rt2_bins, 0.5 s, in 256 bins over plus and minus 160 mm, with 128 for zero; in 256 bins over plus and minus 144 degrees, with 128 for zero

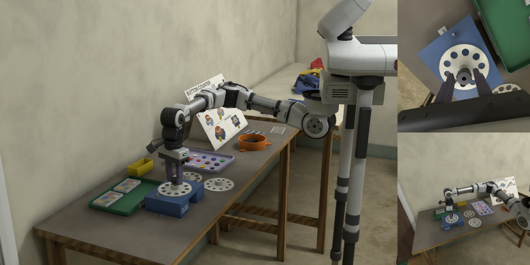R 732 249 94, 1 0 -100, 81 -58 0, 39. Base. Camera 363 1716 781, 18 -93 -32, -98 -18 -3

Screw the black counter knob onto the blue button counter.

0 128 128 128 128 128 181 163 128 128 128
